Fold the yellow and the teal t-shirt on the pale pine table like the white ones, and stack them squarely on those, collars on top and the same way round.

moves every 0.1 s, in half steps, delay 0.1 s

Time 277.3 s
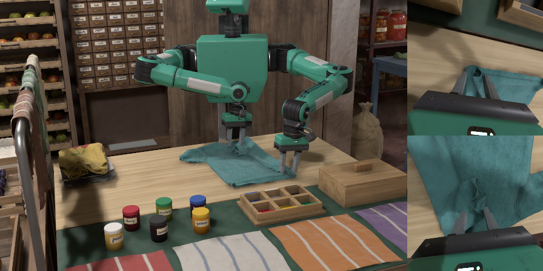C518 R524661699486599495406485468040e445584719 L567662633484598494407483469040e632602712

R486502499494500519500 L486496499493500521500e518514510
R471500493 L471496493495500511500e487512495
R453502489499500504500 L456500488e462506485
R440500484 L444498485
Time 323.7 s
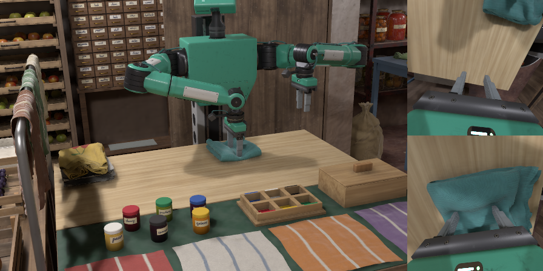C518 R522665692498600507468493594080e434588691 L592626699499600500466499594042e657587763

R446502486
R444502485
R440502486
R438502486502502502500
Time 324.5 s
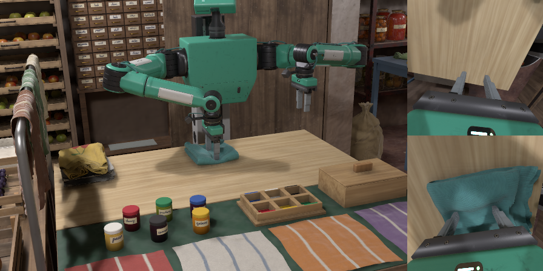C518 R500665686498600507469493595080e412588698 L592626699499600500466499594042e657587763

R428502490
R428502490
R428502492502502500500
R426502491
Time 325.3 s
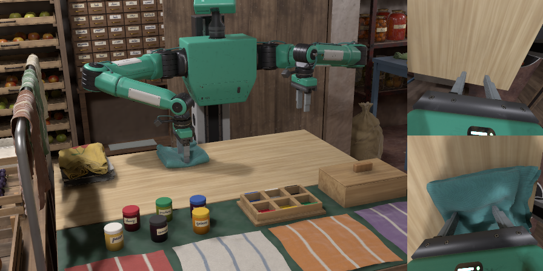C518 R471665681498600507470493595080e389589712 L591626699499600500466499594042e657587763

R433502499
R432500503
R436500510502502500500
R441502517
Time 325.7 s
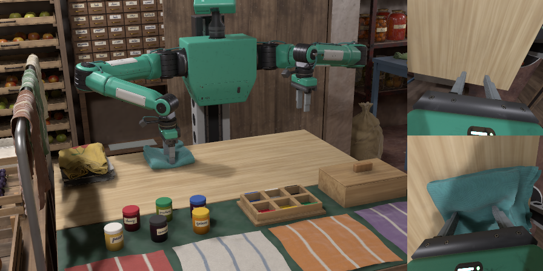C518 R458665680498600506470493595080e380590720 L591626699499600500466499594042e657587763

R450502523
R457500525
R465500529
R470500534
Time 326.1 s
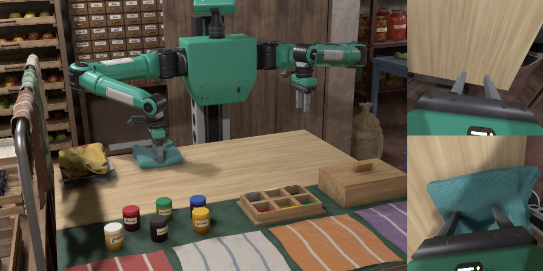C518 R446665684499600507471493595080e371591731 L591626699499600500466499594042e657587763

R477500540
R480500541
R487500528
R495500513
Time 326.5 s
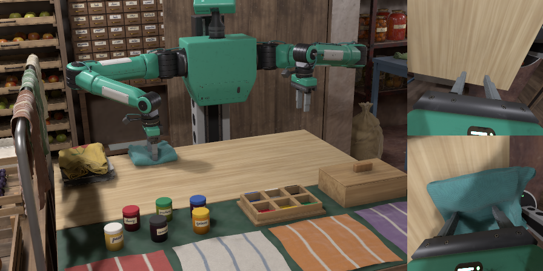C518 R442665690498600507471493595080e367592737 L591626699499600500466499594042e657587763

hold
hold
hold
hold
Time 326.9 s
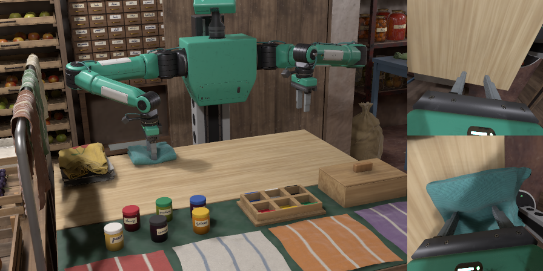C518 R441665692498600507471493595080e367592738 L591626699499600500466499594042e657587762

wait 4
R502482502
R502466502500498500500
R502456502498498500500
R502454502498498500500
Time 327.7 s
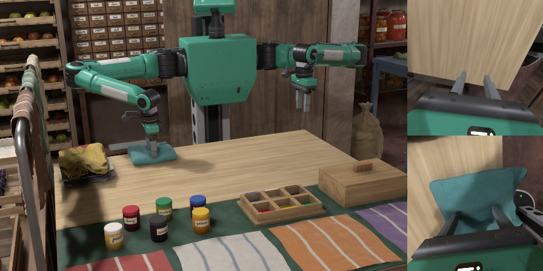C518 R441660692498600507470493595080e366591739 L591626699500600500466499594042e657587762

R502450502498494500500
R502450502498490500500
R505448505496480499500
R510446510496472499500
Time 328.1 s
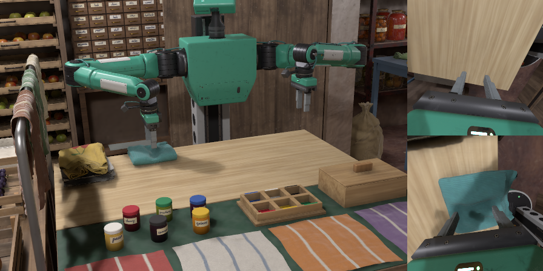C518 R442652692498600505466495594080e366590740 L591626699500600500466499594042e657587763

R515444514496466499500
R517442516498464498500
R518446519498464498500
R520448521497464497500
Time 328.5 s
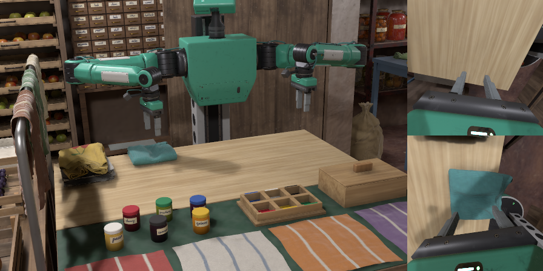C518 R445639695499600502443497582080e366588740 L591626699500600500466499594042e657587762

R518452520496464499500e506482493
R516454520498462500500
R514458520500462500500
R514462518500464498500
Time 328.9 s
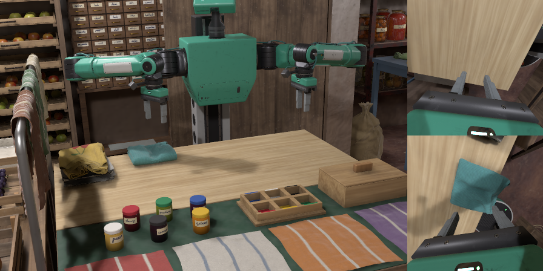C518 R448629699499600500423499563080e366584739 L591626699500600500466499594042e657587762

R512464517500464500500
R512466517500464500500
R512470517502466500500
R511472515500468500500
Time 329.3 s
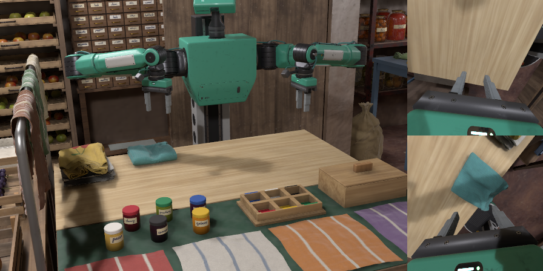C518 R451622702499600500409500541080e367583737 L591626699500600500466499594042e657587762

R511474515500470500500
R509478514500472500500
R509482514500472500500
R508484512500476500500e505488495
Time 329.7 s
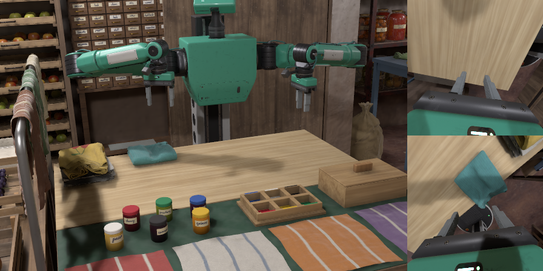C518 R452617705499600500402499520080e368581736 L591626699500600500466499594042e657587762

R505490507500486500500
hold
R502498502
hold
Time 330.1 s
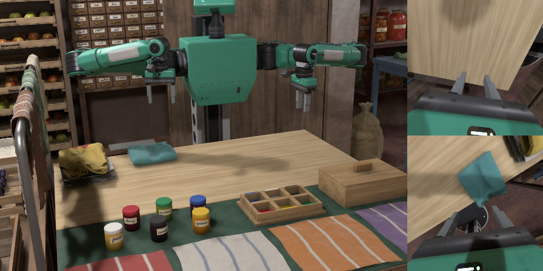C518 R453616706499600500401499511080e369580736 L591626699499600500466499594042e657587763

hold
hold
hold
R501498504
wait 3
B498497497
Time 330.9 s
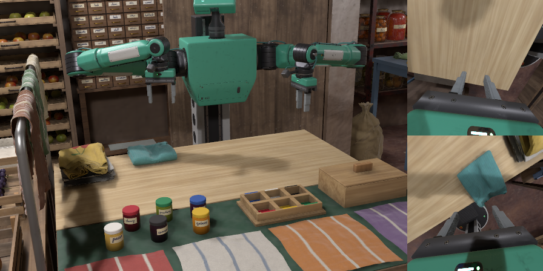C518 R453616706499600500401499511080e369580736 L591626699499600500466499594042e657587762

B494488490
B487475480
B479462470
B473453462
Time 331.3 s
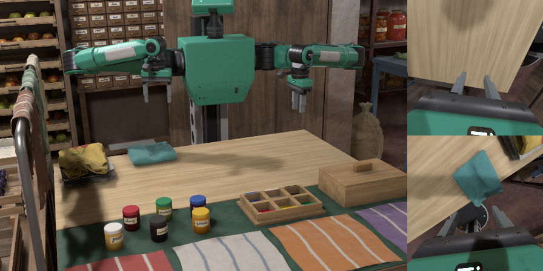C518 R447616709498600500401499514080e361580741 L584626698499600500468499595042e650587760

B471448458
B470447456
B472450458
B475456463
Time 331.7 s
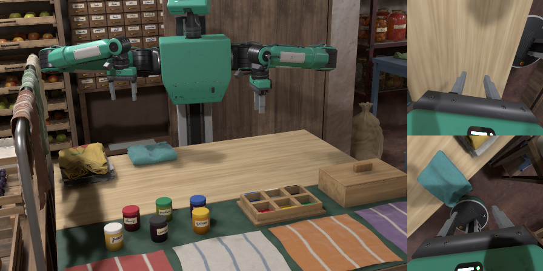C518 R404616727499600500404500527080e323580773 L539626697500600500481500598042e611587749

B481465471
B488478482
hold
hold
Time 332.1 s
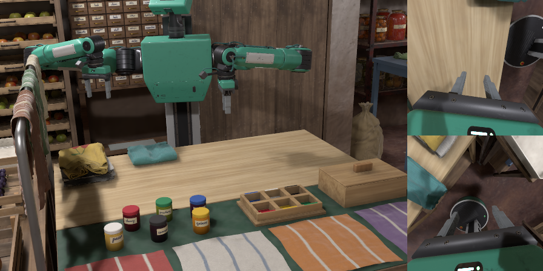C518 R384616738500600500406500534080e309580786 L516625700500600500488500599042e596587746

hold
R500498502
hold
hold
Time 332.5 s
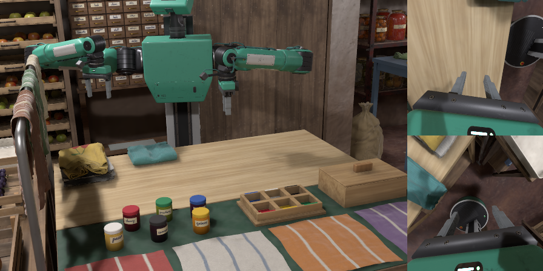C518 R385616738499600500406499534080e309580787 L517626699499600501488499599042e595587746

hold
hold
L476498505492498508540
L451498509484496517540
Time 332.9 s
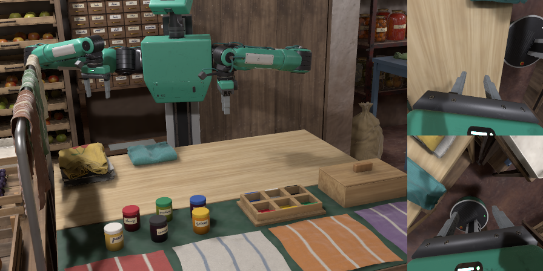C518 R384616738499600500406499534080e309580787 L517626699500600500488499599042e595587746

L436498510479496522540
L436500512478494524540
L431500513478494526527
L429500515476494525500
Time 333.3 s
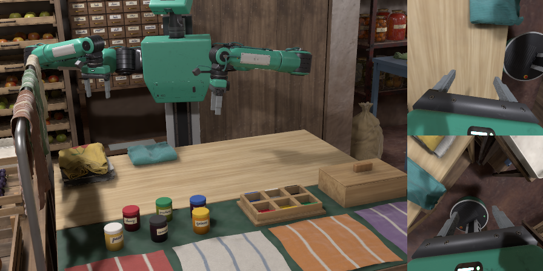C518 R384616738499600500406499534080e309580787 L503626701484597484483513598110e595590746

L427500516473494527500e493514494
L424498518473494527500
L423500522474496525500
L423502522473498519500
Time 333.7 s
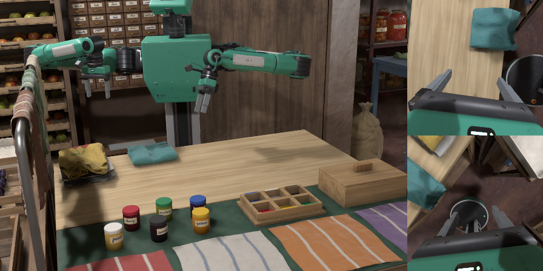C518 R384616738499600500406499534080e309580787 L487626704468588465475528593109e593594743

L420506525471502510500
L417510530470504504500
L419514533471504502500
L421518533469504501500
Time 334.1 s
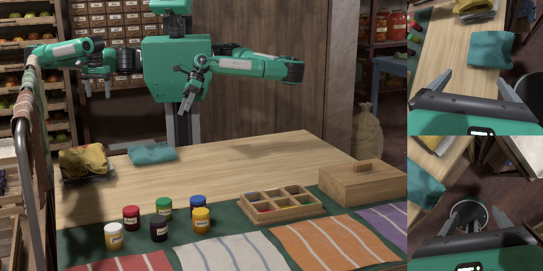C518 R384616738499600500406499534080e309580787 L472627708463579451474542587109e584596737

L426522536469506499500e415520458
L432526538469506499500e418518463
L442528538470504497500e417524469
L452532540470502495500e414532474
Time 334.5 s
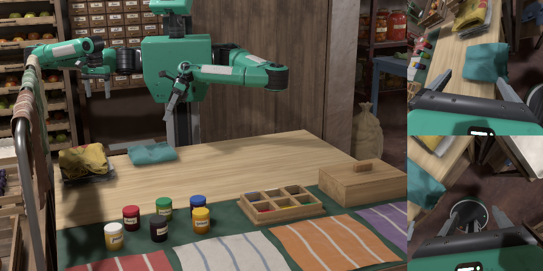C518 R384616738499600500406499534080e309580787 L454633716461565434477562575109e562602726

L457540544471502493500e413534478
L462548543471500493500e409536483
L466552540471500491500
L474552535473500492500
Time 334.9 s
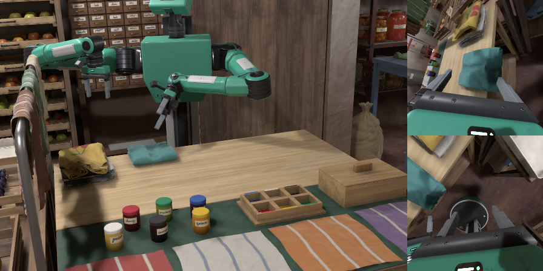C518 R384616738499600500406499534080e309580787 L446641723463553424481576562109e548607723

L483552529475500492500
L493550521477500495500
L496548516480502496500e464524504
L499548512483502494500e468522505
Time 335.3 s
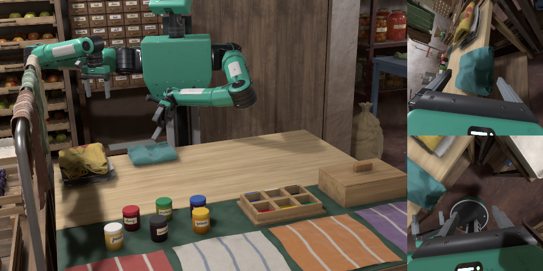C518 R384616738499600500406499534080e309580787 L441652729466540415485587547109e534615722

L500548508487500495500e474522504
L501544506488500497500
L501524504492500498500
hold
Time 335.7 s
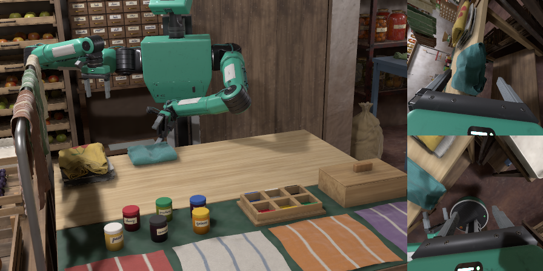C518 R384616738499600500406499534080e309580787 L441662730467532411489592537109e528620723

hold
L502500500
hold
L499510496
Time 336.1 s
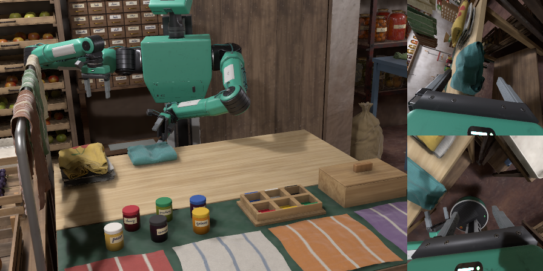C518 R384616738499600500406499534080e309580787 L441664730467531411489593536109e528621724

L494518490
L490520481
L487516475
L487510468e500492498
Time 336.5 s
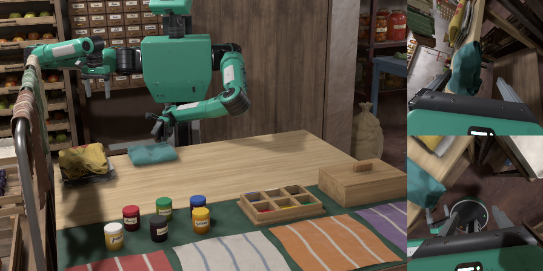C518 R384616738499600500406499534080e309580787 L439667727467531411489593536109e528622724

L486504462e498486498
L485500458500500500500
L487500458
L490500463
